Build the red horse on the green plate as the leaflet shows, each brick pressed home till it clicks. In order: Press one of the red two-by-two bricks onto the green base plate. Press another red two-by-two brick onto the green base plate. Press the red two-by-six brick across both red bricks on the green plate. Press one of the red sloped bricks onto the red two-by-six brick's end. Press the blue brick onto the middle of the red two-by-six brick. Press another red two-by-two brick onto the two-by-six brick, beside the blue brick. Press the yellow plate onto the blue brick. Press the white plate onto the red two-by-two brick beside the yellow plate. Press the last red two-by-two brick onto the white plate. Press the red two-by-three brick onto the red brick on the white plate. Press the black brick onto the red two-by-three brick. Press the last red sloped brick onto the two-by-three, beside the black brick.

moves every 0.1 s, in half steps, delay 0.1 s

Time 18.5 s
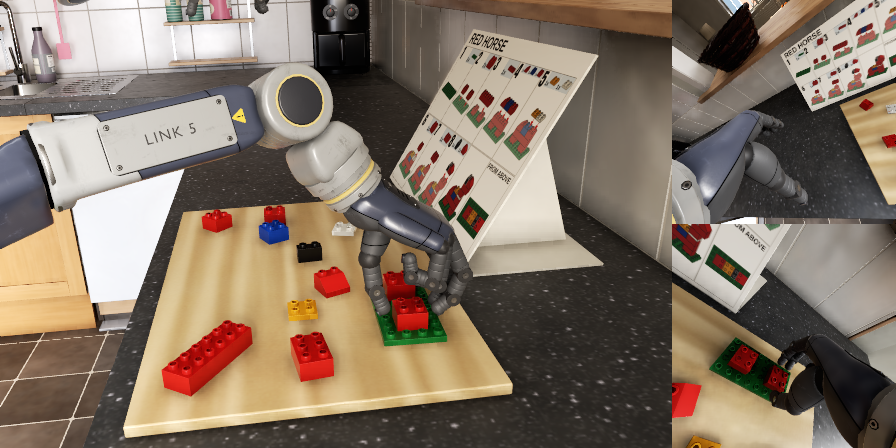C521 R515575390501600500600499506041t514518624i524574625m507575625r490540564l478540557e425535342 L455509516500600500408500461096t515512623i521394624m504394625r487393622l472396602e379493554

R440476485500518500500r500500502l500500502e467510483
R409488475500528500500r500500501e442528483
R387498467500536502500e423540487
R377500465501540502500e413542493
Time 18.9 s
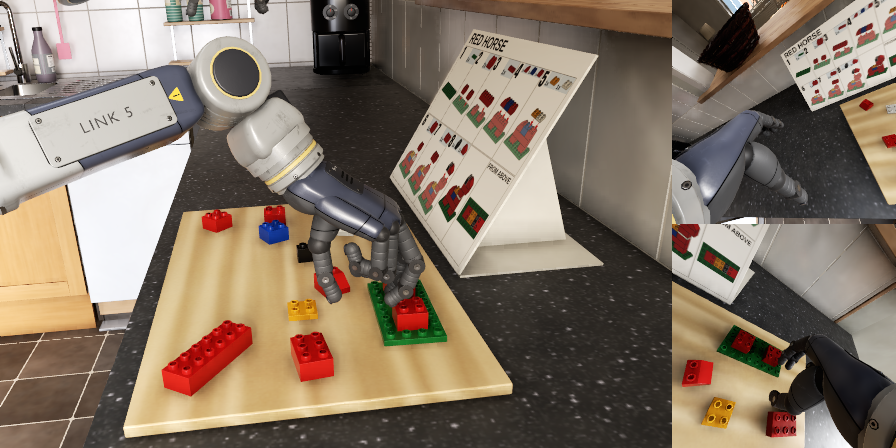C521 R497572385501600500599499486041t515518624i524575625m507575625r490540566l478540559e412540338 L455509516500600500408500461096t515512623i521394624m504394625r487393622l472396602e379493554

R376500467501540502500l501499501e412540498
R382502468500538502500e415534503
R396502472500534502500e422526507
R427500480500524502500
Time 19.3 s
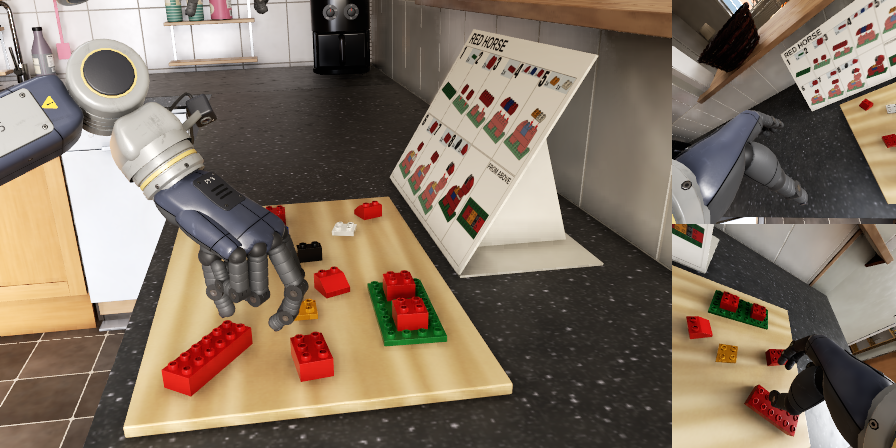C521 R472572378501600500591499459041t515518624i524575625m507575625r490540566l479539559e392548338 L455509516500600500408500461096t515512623i521394624m504394625r487393622l472396602e379493554

R458500487499512504500
R481502495499506504500
R492502498
hold
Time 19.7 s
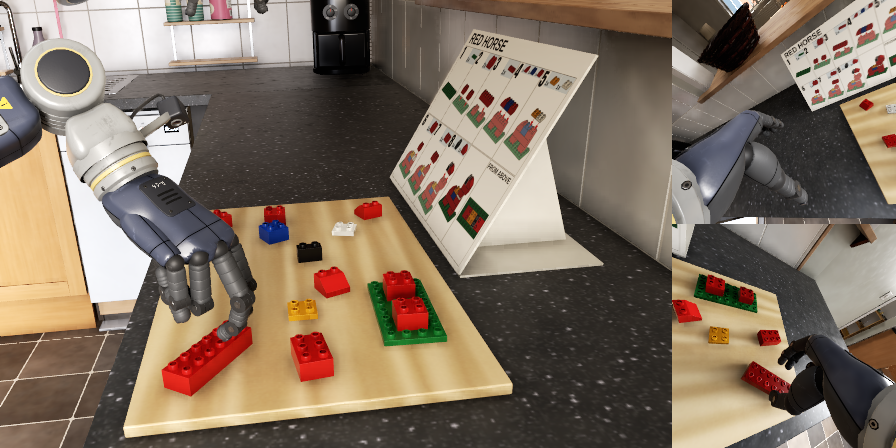C521 R466572376500600500588500453041t515518624i524575625m507575625r490540566l479539560e388549339 L455509516500600500408500461096t515512623i521394624m504394625r487393622l472396602e379493554

hold
hold
hold
hold
R498500500
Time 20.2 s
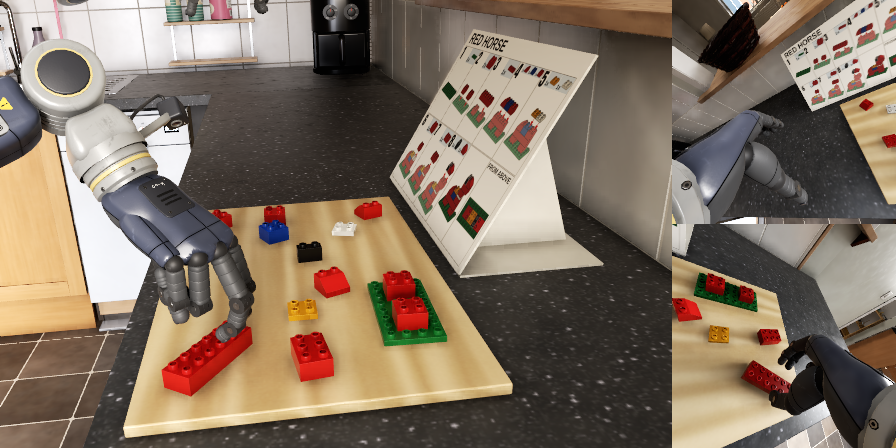C521 R466573376500600500588500453041t515518624i524575625m507575625r490540566l479539560e388549339 L455509516500600500408500461096t515512623i521394624m504394625r487393622l472396602e379493554

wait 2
R498512500
R498524501
R498530501e492490490
R498530500t500504500i500496500m500497500e500478477
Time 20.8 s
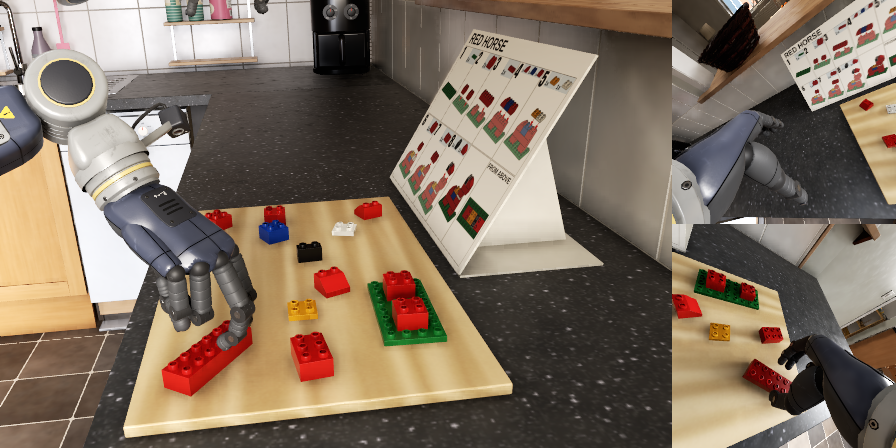C521 R466576376500600500588500453041t515518624i524575625m507575625r490540566l479539560e386548338 L455509516500600500408500461096t515512623i521394624m504394625r487393622l472396602e379493554

R499524498t500505500m500496500e503478478
R498516500i500496500e504486484
Rt500504500i500496500m500496500e504492493
Rt500504500i500496500m500496500
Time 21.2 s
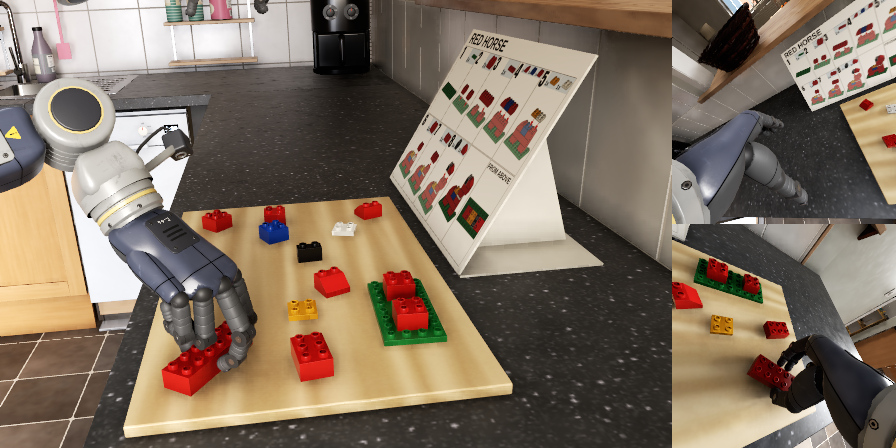C521 R466581376500600500588500453033t515523624i524571625m507571625r490540566l479539560e386545335 L455509516500600500408500461096t515512623i521394624m504394625r487393622l472396602e379493554

R498500500i500496500m500496500
R498498500t499500500i499500500m500501500
R501484502500498500500t501512497i499495499m499496499r500500499l500500499e517488490
R511472507500494498500t502525492i498489497m499490496r500500497l501500497e532484487
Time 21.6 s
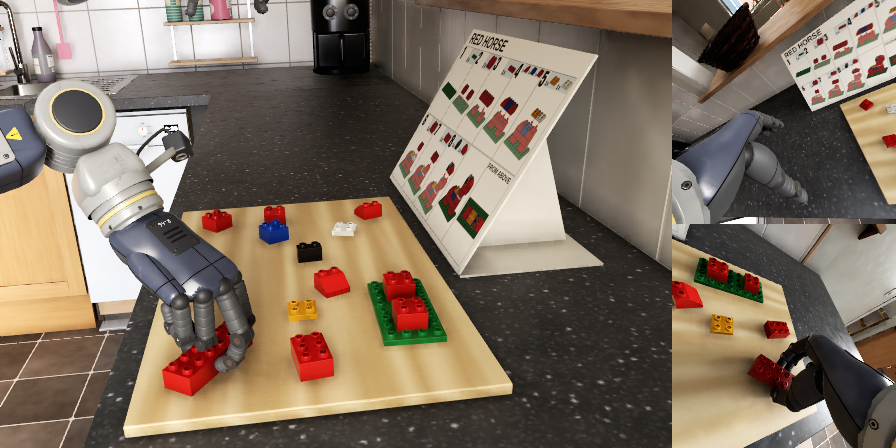C521 R466580376500600500588500453029t515525624i523568625m506569625r490540566l479539559e388543334 L455509516500600500408500461096t515512623i521394624m504394625r487393622l472396602e379493554

R541468519500486500500t504533488i498484495m499485494e555490495
R570470532500476500500t503531488i498483495r500500497l501501497e581486504
R592474544500468500500i498482494m500484494r500500497e591488515
R605480549500464498500l500500498e594482520
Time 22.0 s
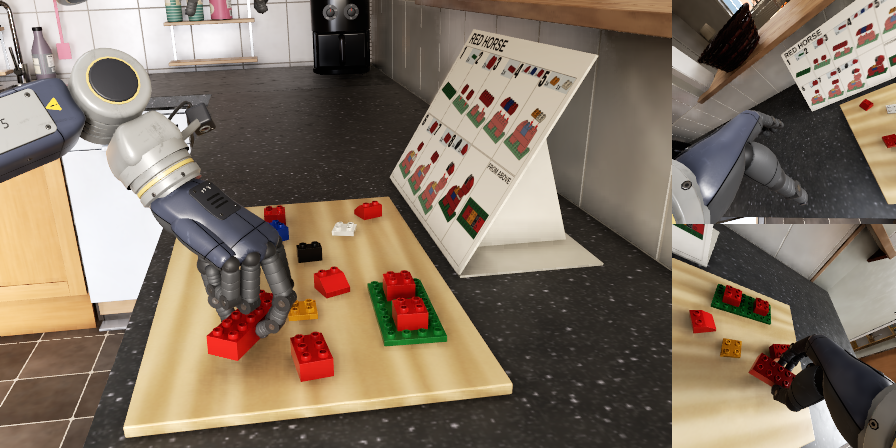C521 R484573384499600500596501472025t515527624i523568625m507568625r490540561l479540555e404541334 L455509516500600500408500461096t515512623i521394624m504394625r487393622l472396602e379493554

R611484551500462498500m499484494r500500497l500500498e596470520
R609488550500462498500e593462523
R603492549500464498500t503531488r500501497l500501498e582462527
R593496542500468498500e571468530
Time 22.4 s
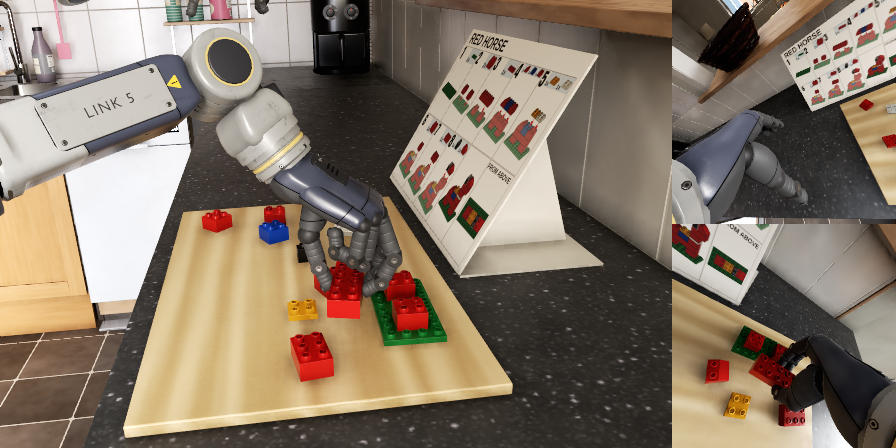C521 R505571394499600500600501497025t515527624i523568625m506568625r490540559l479540553e424533339 L455509516500600500408500461096t515512623i521394624m504394625r487393622l472396602e379493554

R563500528501478496500e546480524
R533504515501488496500r500501498l500501499
R512502503
R500500498
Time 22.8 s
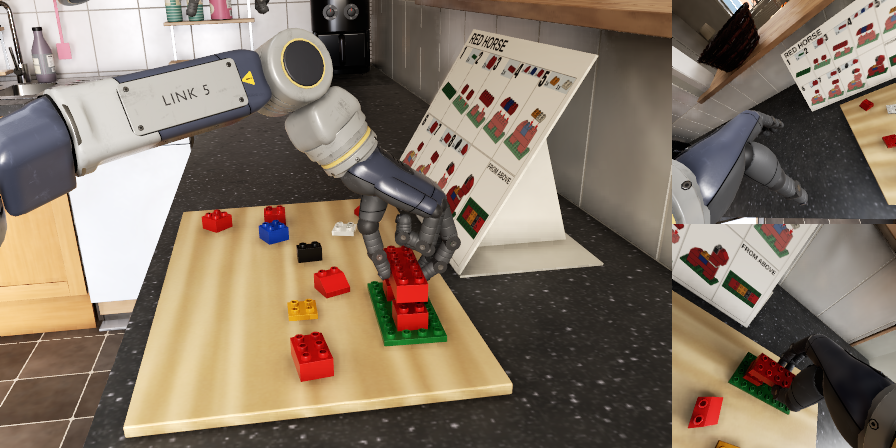C521 R515572399500600500600500509025t515527624i523568625m506568625r490542557l478541552e431530343 L455509516500600500408500461096t515512623i521394624m504394625r487393622l472396602e379493554

Rr500501499l500501499
hold
hold
R496504499500498498500
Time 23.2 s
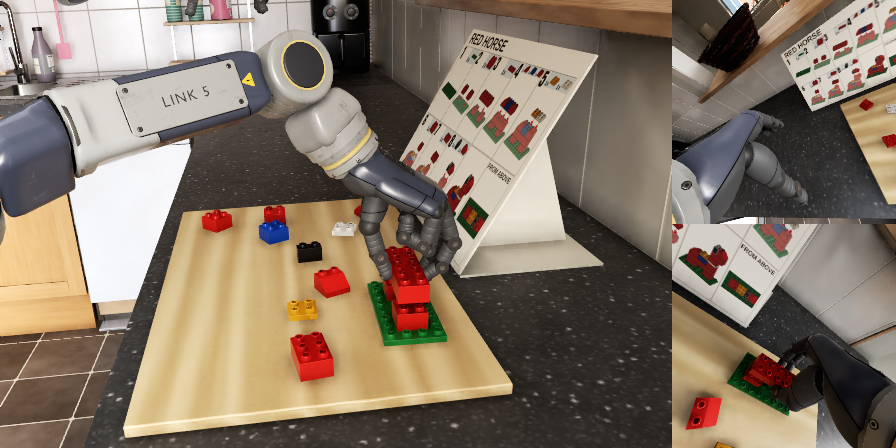C521 R515572398500600500600500508025t515527624i523568625m506568625r490542556l478542551e430530343 L455509516500600500408500461096t515512623i521394624m504394625r487393622l472396602e379493554

R492508498501496496500
R494508499
R496506499
R498504500
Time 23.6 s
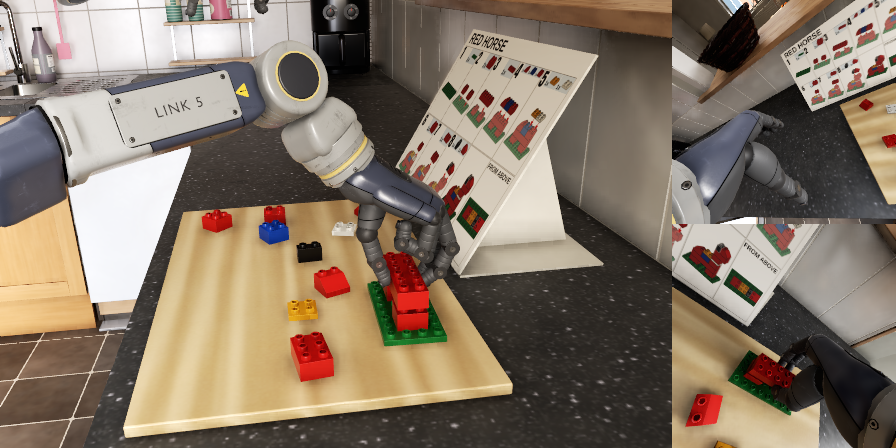C521 R515574398502600501599498510025t515527624i523568625m506568625r490542556l478542551e429532342 L455509516500600500408500461096t515512623i521394624m504394625r487393622l472396602e379493554

R498506500
R498512500t502531488r499501500
R498520500
R498528500
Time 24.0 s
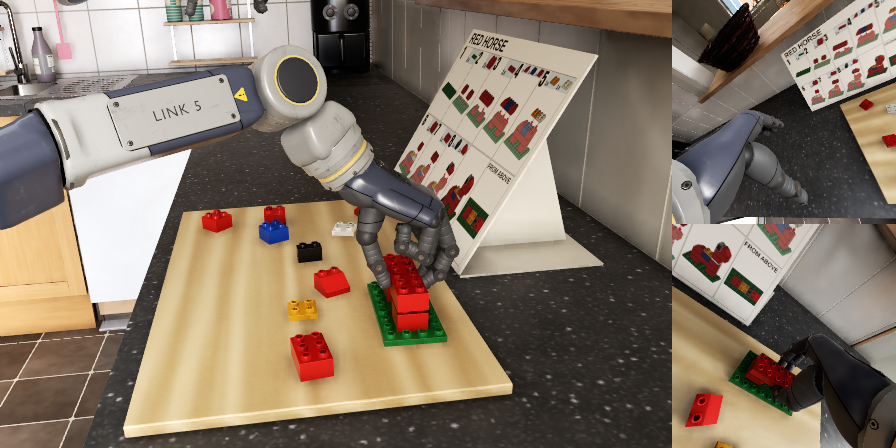C521 R515574398503600501599497510025t515527624i523568625m506567624r490543556l478542551e428532343 L455509516500600500408500461096t515512623i521394624m504394625r487393622l472396602e379493554

R498534500
R498530500
Rt504532487i499484495m500486495
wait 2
R496512499t501517495i499492498m500493498
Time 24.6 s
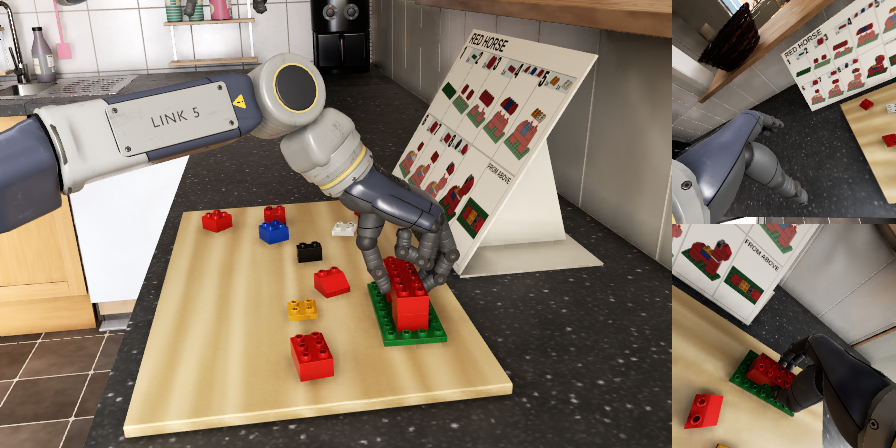C521 R515576398504600501599496510025t515526624i523567625m506567624r490543556l478542551e428533343 L455509516500600500408500461096t515512623i521394624m504394625r487393622l472396602e379493554

R496500499t499500500i499500500m499500500
R496500499t500498500i499501500m500501500
R496500499t500497500i500503500m500503500
Rt500498500i500504500m500503500
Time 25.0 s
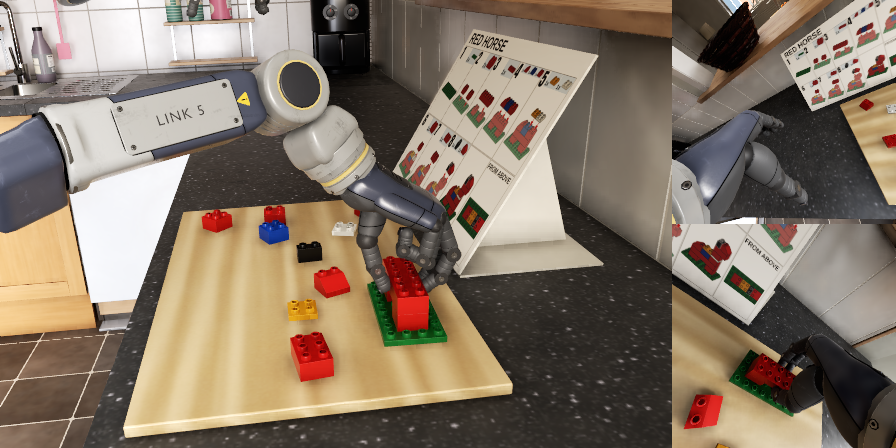C521 R515576398502600500599498510030t515524624i523569625m506568624r490543556l478542551e428533343 L456510516500600500408499461096t515512623i521394624m504394625r487393622l472396602e379493554

hold
Rt500497500i500501500r500498502l501499502
R498496501t500495501i501503501m500504501r500499504l500499502
R497482503t500496500r501497504l501498505
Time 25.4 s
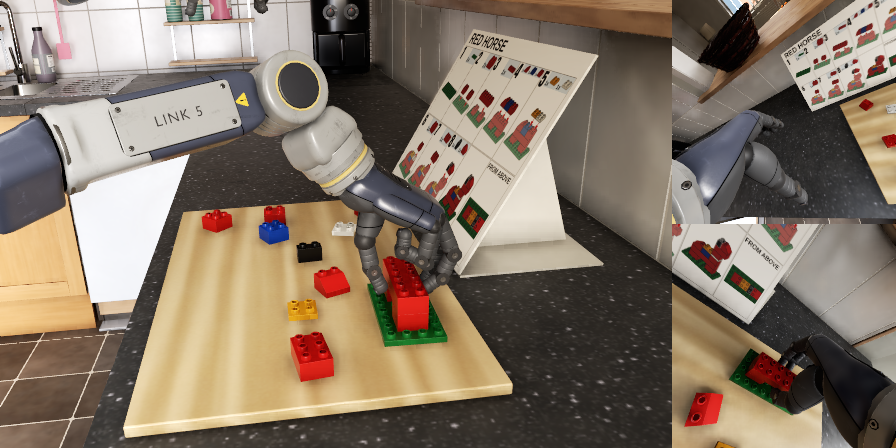C521 R515576398502600501599498510035t515521624i523572625m506571624r490542557l478542552e428533343 L455509516500600500408500461096t515512623i521394624m504394625r487393622l472396602e379493554

R498468508t500498500r500499505l500499503e513482497
R496466526500496500500i500501500r500500504l501499505e520480503
R494474550500492500500m501501500r500500504l501499504e529484518
R493486585500488500500r500500502e540490537
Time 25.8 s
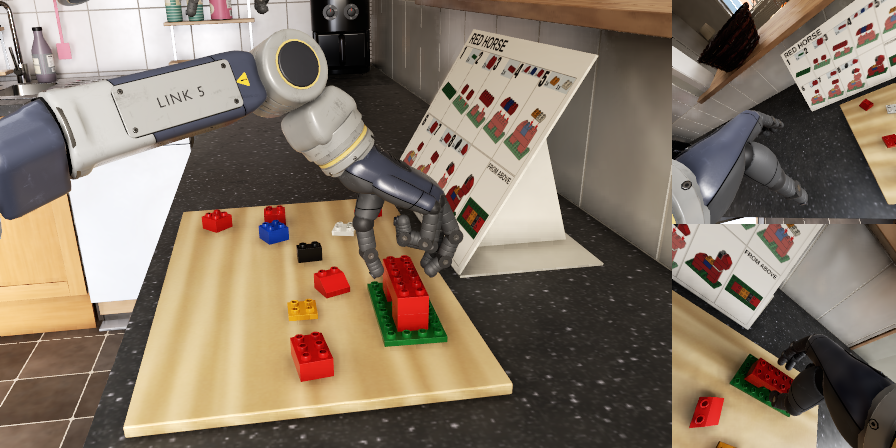C521 R514570402502600501599498512041t515518624i524575626m506574625r490541563l478540557e432529344 L455509516500600500408500461096t515512623i521394624m504394625r487393622l472396602e379493554

R491498611500484500500r500500502e548494553
R490506621498482501500l500500501e552496565
R490508623498482501500e550494570
R488506623500482500500r500500501e545492575
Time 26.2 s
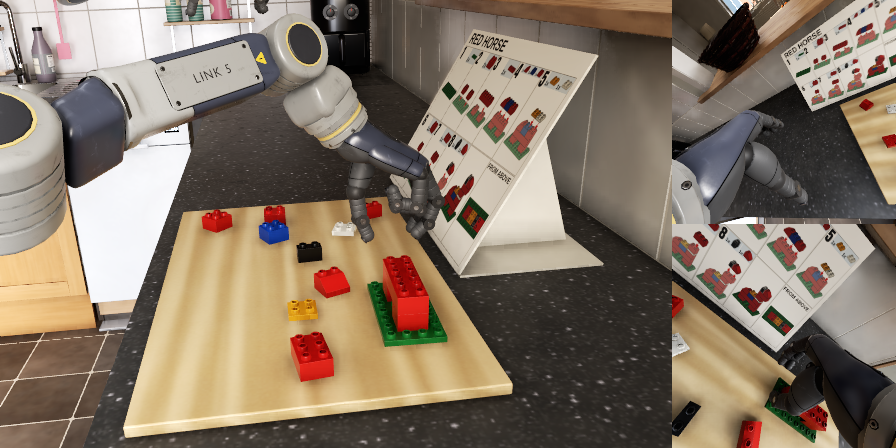C521 R513570426501600500597499524042t515518624i523575626m507575625r490541565l479539559e443528357 L455509516500600500408500461096t515512623i521394624m504394625r487393622l472396602e379493554

R488506621500482500500e540490578
R490508621500482500500e536490585
R490508621502482500500e531490590
R490506615500484500500e523488588
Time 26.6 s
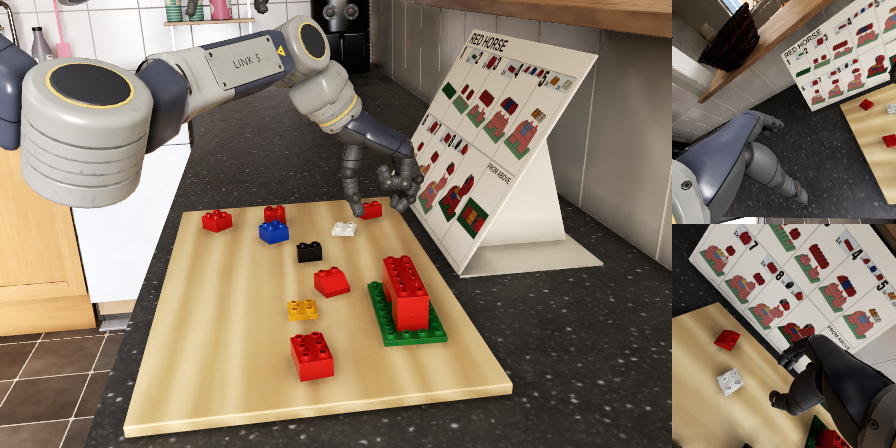C521 R511572454500600500593500538042t515518624i523575626m507575625r490541566l479539560e451525376 L455509516500600500408500461096t515512623i521394624m504394625r487393622l472396602e379493554

R491504601500486498500e516486582
R493502568500490498500
R495500536502494500500
R497500512502498500500
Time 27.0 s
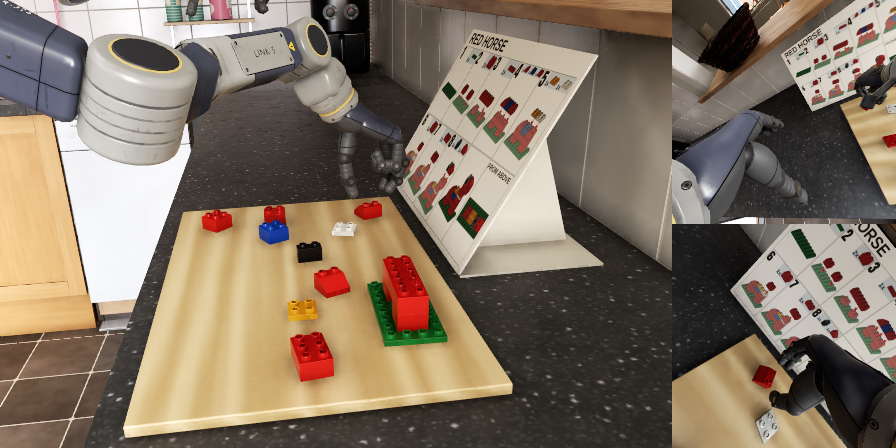C521 R510573474500600499589501546042t515518624i523575626m507575625r490541566l479539560e454523389 L455509517500600500408500461096t515512623i521394624m504394625r487393622l472396602e379493554

hold
R499500498
hold
hold
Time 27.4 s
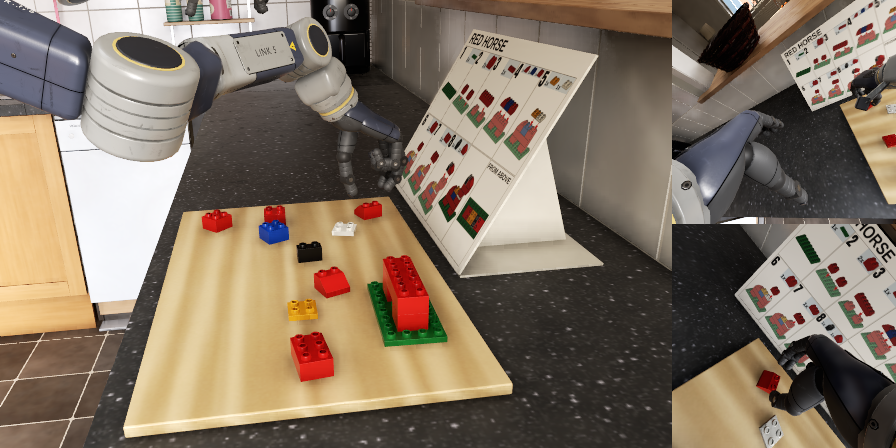C521 R510573474500600500589500546042t515518624i523575626m507575625r490541566l479539560e453523390 L455509516500600500408500461096t515512623i521394624m504394625r487393622l472396602e379493554

R497510497
R497522495
R499528496
R499530498t500504500i500495500m500496500
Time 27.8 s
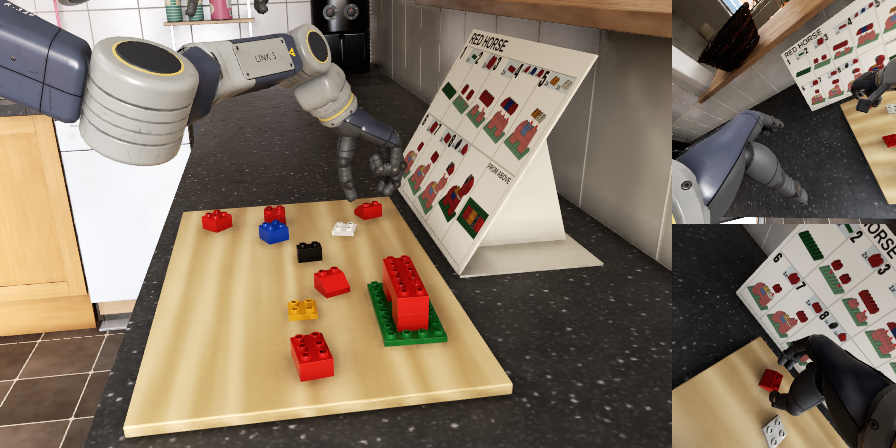C521 R510577474500600500589500546042t515518624i523575626m507575625r490541566l479539560e453525390 L455509516500600500408500461096t515512623i521394624m504394625r487393622l472396602e379493554

R496524499t500505500
R499516498i500494500m500496500
R499508498t500504500i500494500m500496500
Rt500503500i500494500m500496500
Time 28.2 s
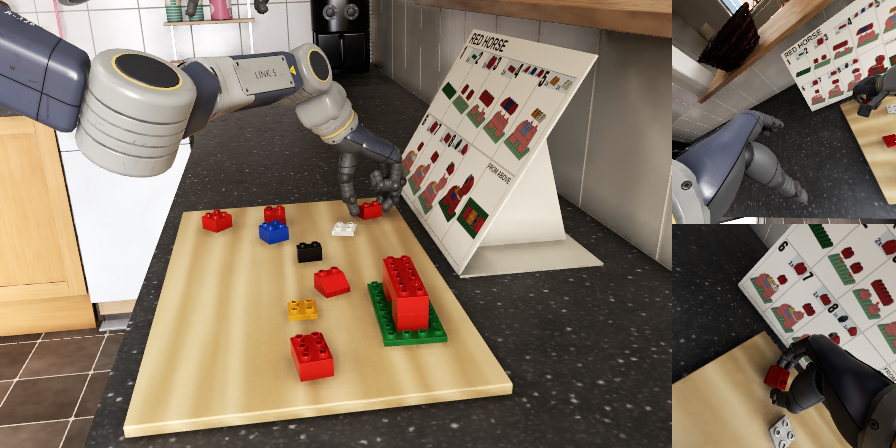C521 R510582474500600500589500546032t515523624i523569626m507571625r490541566l479539560e452527390 L455509516500600500408500461096t515512623i521394624m504394625r487393622l472396602e379493554

Rt500500501i500499499m500496500
R496496499t500499500i500500499m500496500
R498484493m500495500
R500470484500502500500t501514497i499493499m499496499r500500499l500500499
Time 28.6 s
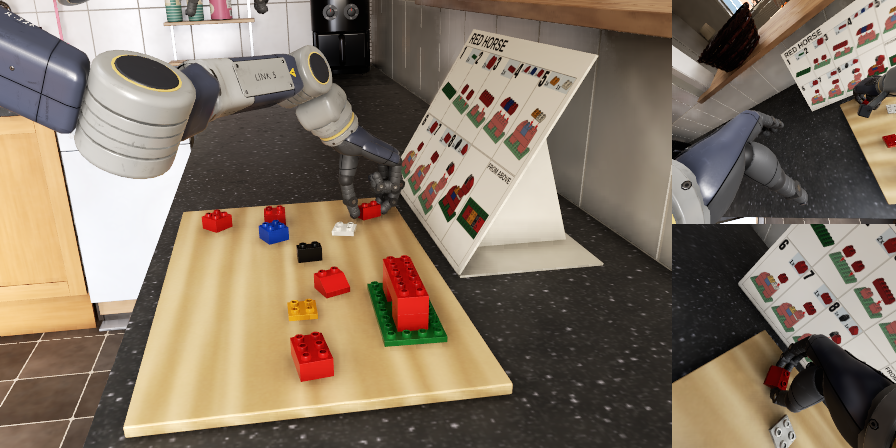C521 R509581473500600500589500547030t515521625i524567625m507566625r490541566l479539560e452527389 L455509516500600500408500461096t515512623i521394624m504394625r487393622l472396602e379493554

R502468451500508500500t502528492i499487497m499492496r500500497l500500497e503490462
R504472419500514500500t504536487i498483495m499487493l501500497e498496435
R507476390500518500500m499485493r500500497e487504420
R506476378500520500500t504533488i497482494r500500497l501501498e478506416
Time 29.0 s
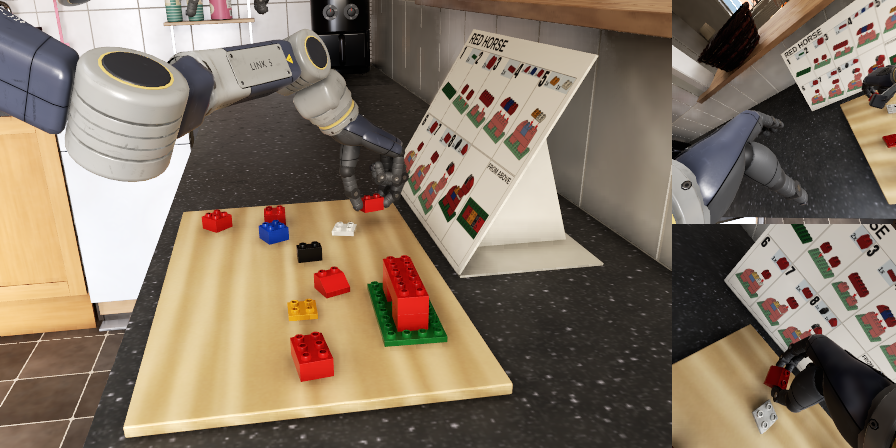C521 R511574457500600500593500538025t515526624i524566625m506566625r490540563l479539557e451527376 L455509516500600500408500461096t515512623i521394624m504394625r487393622l472396602e379493554

R507476374500520500500l501500498e472504417
R507478374500520502500r500500497l500500498e468504422
R507478374500520502500l500500498e467502428
R507478376500520500500r500501497l500500498e463500433
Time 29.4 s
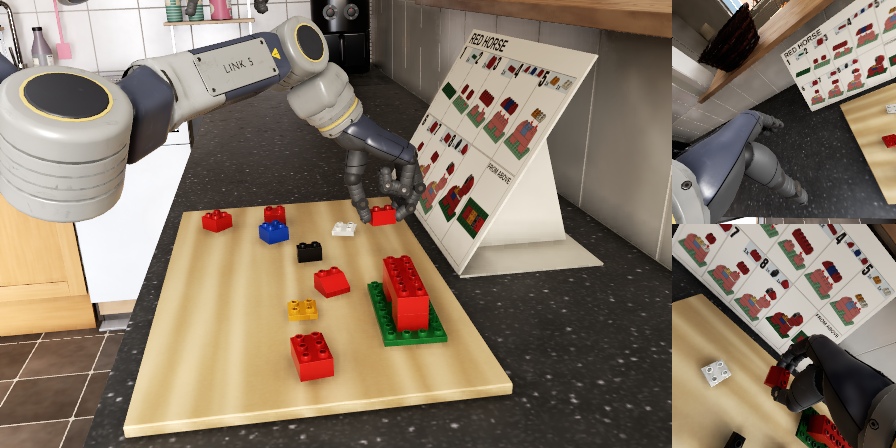C521 R512570433500600500597500525025t514525624i523566625m505566625r490540560l479540554e443528357 L455509516500600500408500461096t515512623i521394624m504394625r487393622l472396602e379493554

R507482384498520500500e463498443
R506490396498518501500r500501498l500501498e466498454
R504498429500512500500e478500472
R502502461500506500500
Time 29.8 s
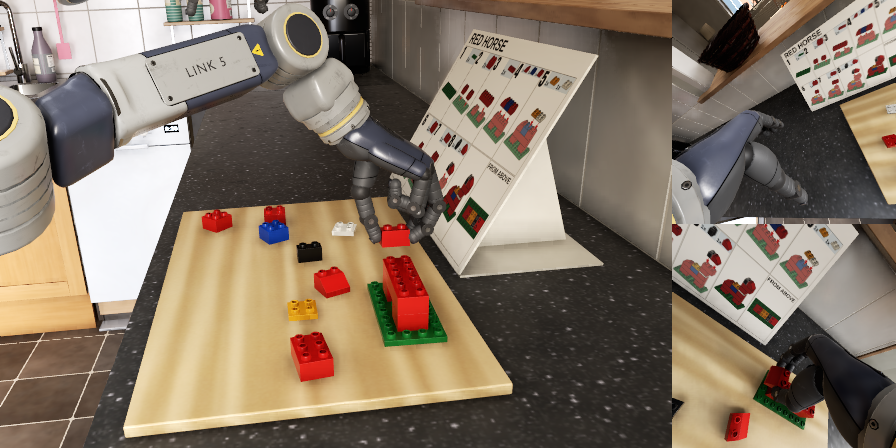C521 R514567408500600500599500511025t514525624i523566625m505566625r490541557l479540552e435528346 L455509516500600500408500461096t515512623i521394624m504394625r487393622l472396602e379493554

R500502485m500485494r499501499l500501499
hold
hold
hold
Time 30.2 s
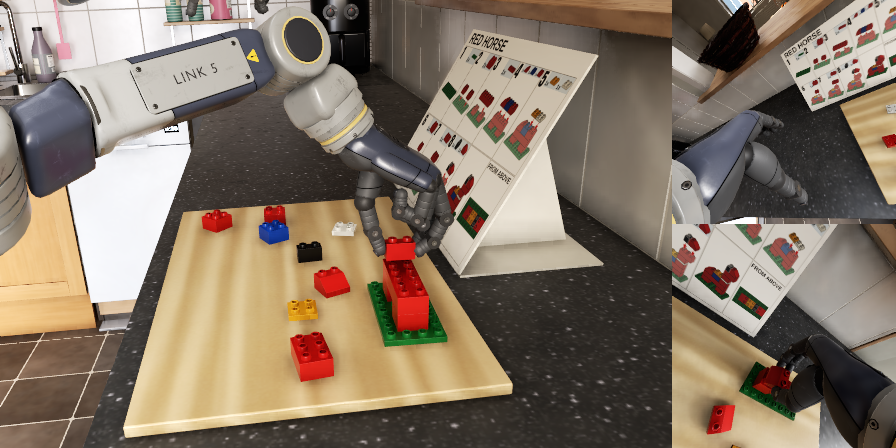C521 R515568405500600500600500509025t514525624i523566625m506566625r490542556l478541551e434528345 L455509516500600500408500461096t515512623i521394624m504394625r487393622l472396602e379493554

R498498500
hold
R498500500504502499500
R498506500509504496500
R498508500511502497500
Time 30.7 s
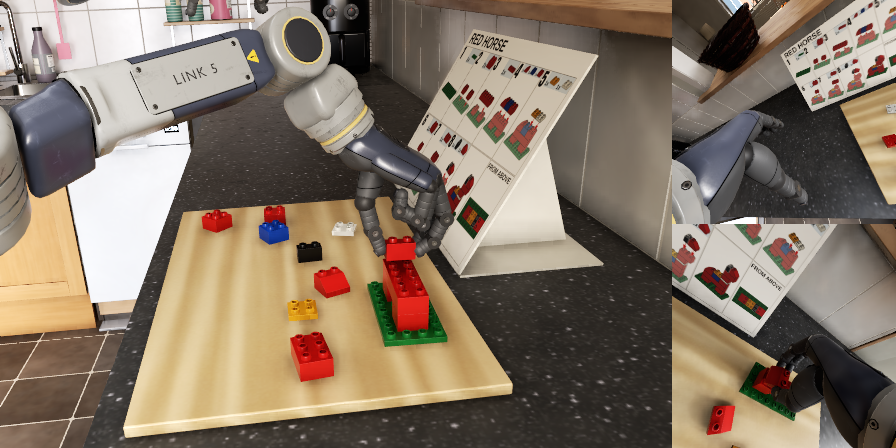C521 R515568405501600502600499508025t514525624i523566625m506566625r490542556l478541551e433530345 L455509516500600500408500461096t515512623i521394624m504394625r487393622l472396602e379493554

R496508499
R496506499
R498504500
R498508500
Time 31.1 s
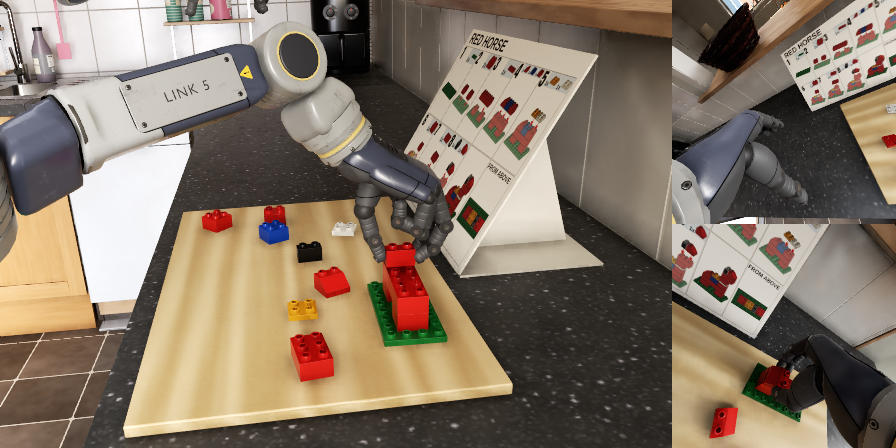C521 R515570405502600506600498508025t514525624i523566625m506566625r490542556l478541551e431531345 L455509516500600500408500461096t515512623i521394624m504394625r487393622l472396602e379493554

R498516500
R498520500
R498526500
R498526500t503533488i498481494r500501499
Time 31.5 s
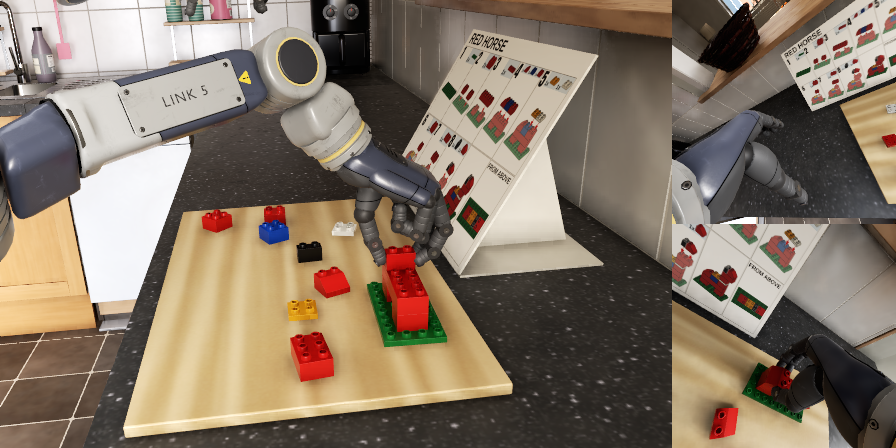C521 R515571405502600506600497508025t514525624i523565625m506566625r490542556l478541551e431532345 L455509516500600500408500461096t515512623i521394624m504394625r487393622l472396602e379493554

Rt504534487i498483494
hold
hold
R498512500t502518496i499491498m500493498
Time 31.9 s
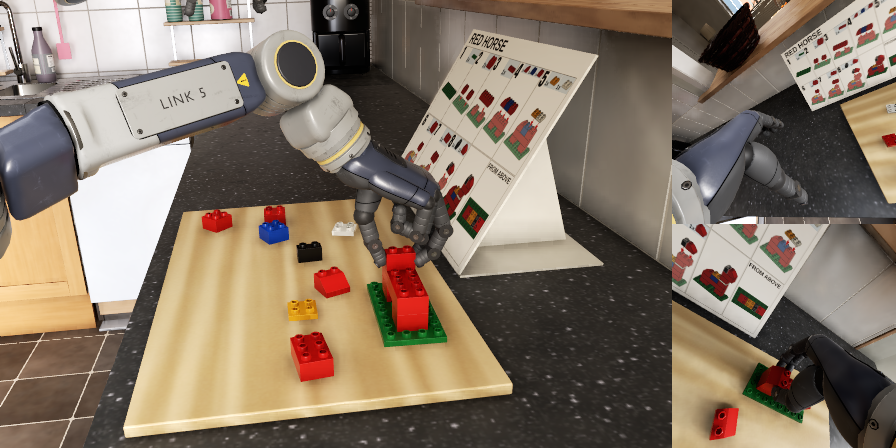C521 R515571405503600506600497508025t514525624i523565625m506566624r490543556l478542551e431532345 L455509516500600500408500461096t515512623i521394624m504394625r487393622l472396602e379493554

R498500500t500501500i500501500m500500501
R498500500t500498500i500502500m500501500
Rt500498500i500503500m500503500
Rt500497499i500504500m500504499
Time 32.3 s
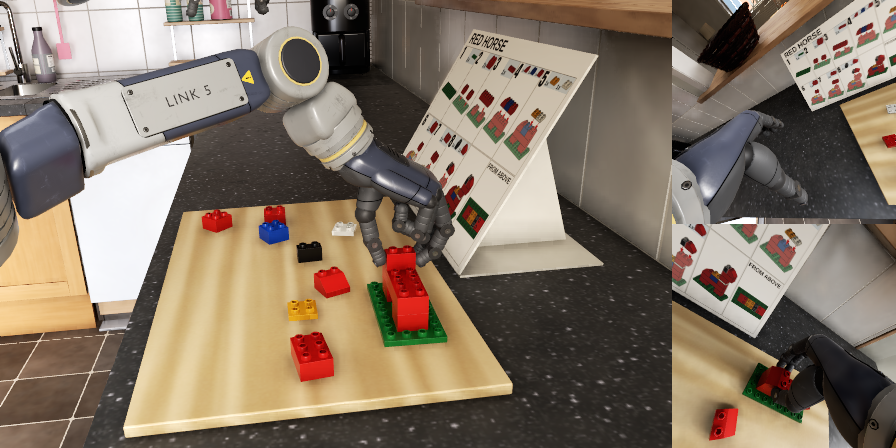C521 R515571405501600506600498508030t514522624i523567625m506567625r490543556l478542551e431532345 L456510516500600500408499461096t515512623i521394624m504394625r487393622l472396602e379493554

Rt500497500i500504500m500505500r500498502l500499502
Rt501498500i500503500r500499504l500499503
R498494501t501497500i501505500m500504500r500497505l501497504
R498480501t501498500m500503500r500499506l501499505
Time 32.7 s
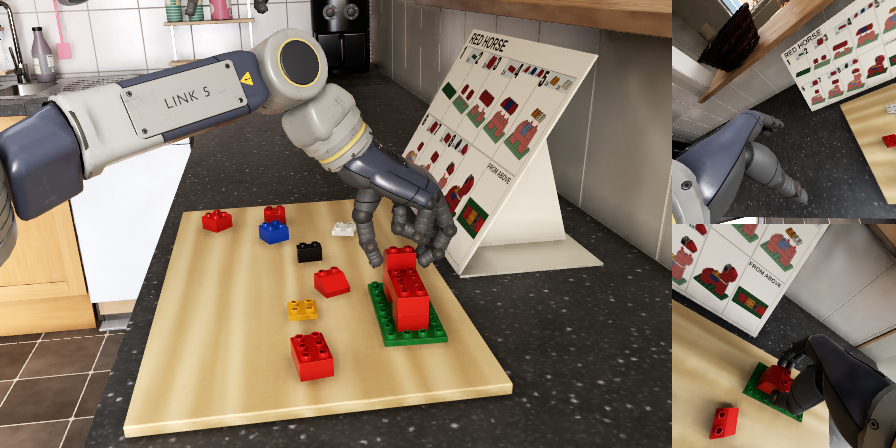C521 R515571405501600506600498508037t515519624i523572625m506572625r490541559l478540553e431532345 L455509516500600500408500461096t515512623i521394624m504394625r487393622l472396602e379493554

R495466505t500499500e511480497
R481464520498494500500r500501503l500500503e513480497
R463470540498488500500r500500502e512488503
R442488568498482500500r500500502l500500502e510502511
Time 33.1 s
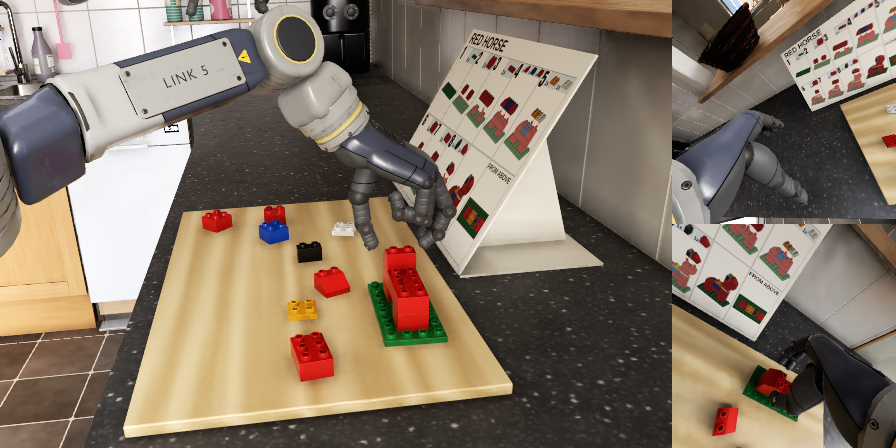C521 R512565408502600505599498511042t515518624i524575625m506575625r490541564l478539558e433529344 L455509516500600500408500461096t515512623i521394624m504394625r487393622l472396602e379493554

R426508589496476499500e509512521
R420518595496472501500r500500501e512516528
R420520595496472501500e516514533
R420524597498472501500l501500500e519514538
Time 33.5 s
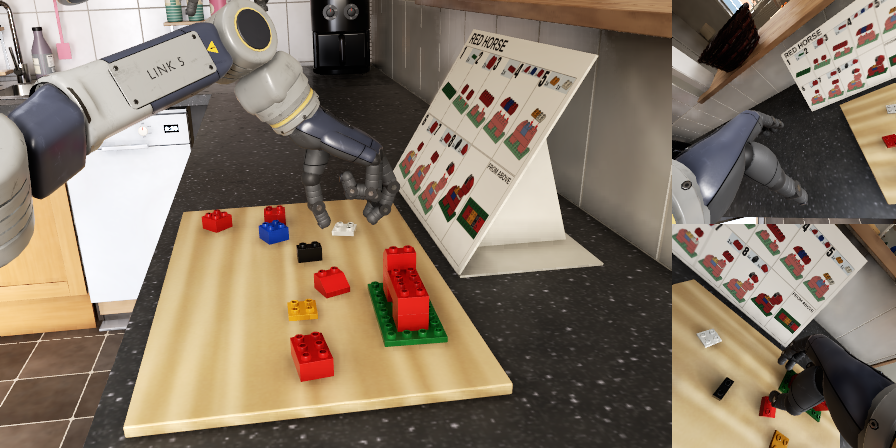C521 R496566427501600503596498529042t515518624i524575625m506575625r490540566l478539560e435532350 L455509516500600500408500461096t515512623i521394624m504394625r487393622l472396602e379493554

R420522595498472501500e522512543
R424520588498474500500e523510547
R432518580498476500500
R453512556498484500500
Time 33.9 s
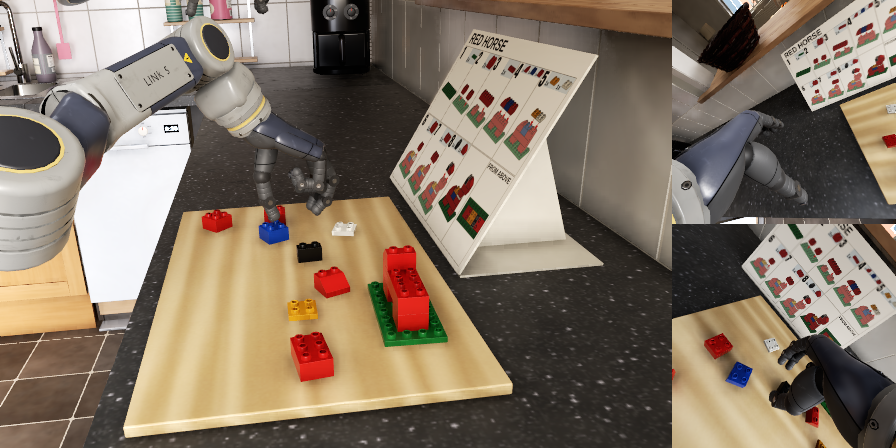C521 R480571448501600501588499548042t515518624i524575625m506575625r490540566l479539559e440534360 L455509516500600500408500461096t515512623i521394624m504394625r487393622l472396602e379493554

R472506530500492502500
R487502511500496502500
R496500501500498500500
hold
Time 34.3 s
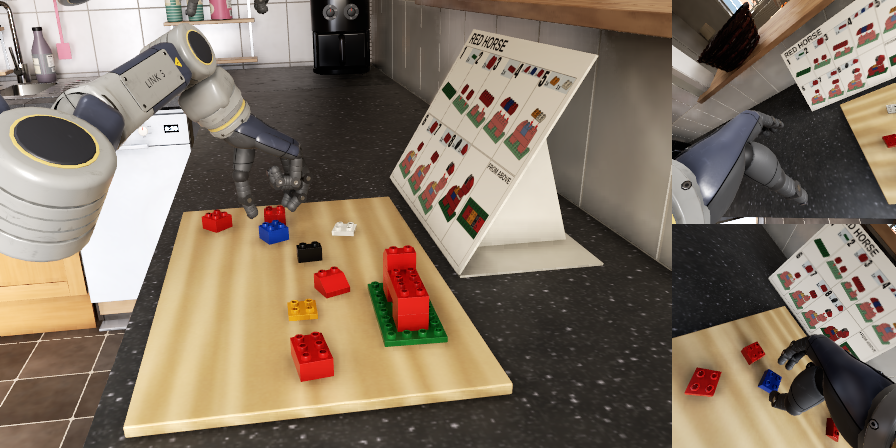C521 R474573454500600499584500554042t515518624i524575625m506575625r490540566l479539559e441535363 L455509516500600500408500461096t515512623i521394624m504394625r487393622l472396602e379493554

hold
R500510498
R500522498
R499530498
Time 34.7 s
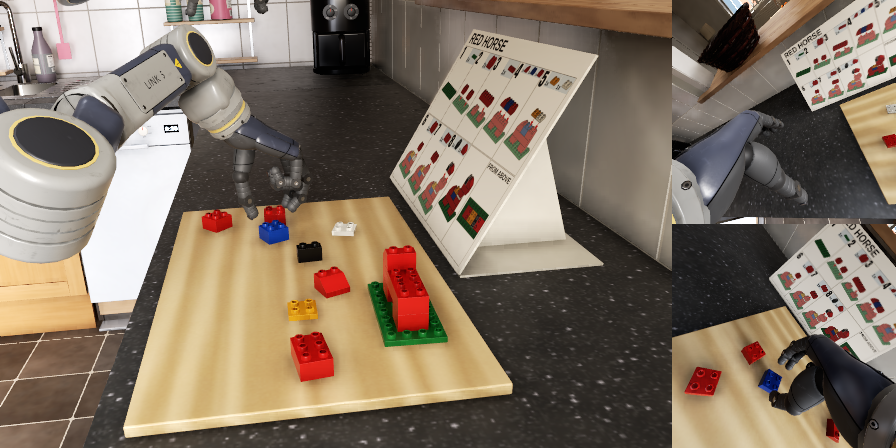C521 R475575454500600500584500554042t515518624i524575625m506575625r490540566l479539559e440536362 L455509516500600500408500461096t515512623i521394624m504394625r487393622l472396602e379493554

R499532498t500504500i500496500m500497500e492508498
R500524500t500505500i500495500m500496500
R498514500i500495500m500496500
R498506500t500504500i500495500m500496500
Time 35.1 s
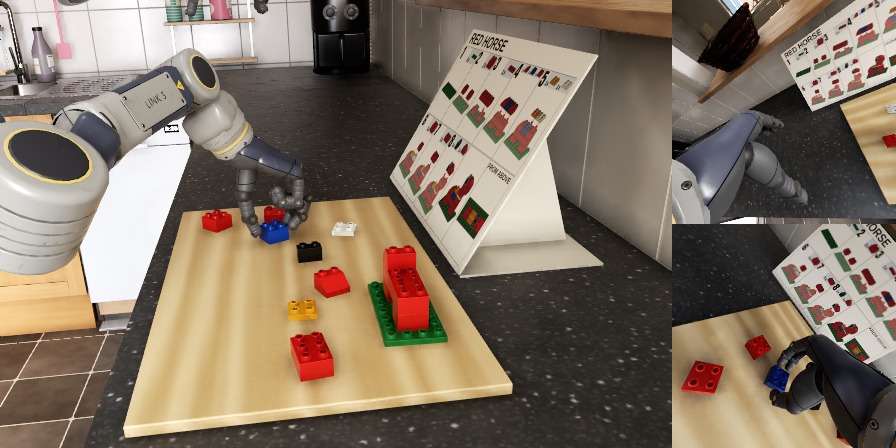C521 R475581454500600500584500554035t515522624i524571625m506572625r490540566l479539559e439538362 L455509516500600500408500461096t515512623i521394624m504394625r487393622l472396602e379493554

R498502500t500504500i500495500m500496500
Ri500495500m500496500
R499496498t500499500i500501500m500496500
R501484494500502500500t501512498i499495499m500496499r500500499l500500499
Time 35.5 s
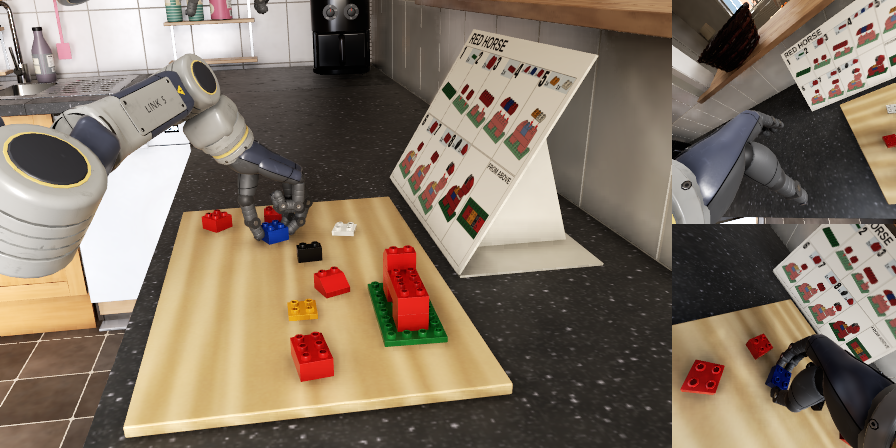C521 R475581454500600500584500554029t515524625i524567626m506568625r490540566l479539559e439538362 L455509516500600500408500461096t515512623i521394624m504394625r487393622l472396602e379493554

R507470487500504500500t502525493i498489497m500491497r500500497l500500497
R526462461500510500500t504534487i498483495m500487494
R546462431500516500500m500486493r500500497l501500497e494478459
R562462410500520500500t503533487i497481494m499484493r500500497e487476451
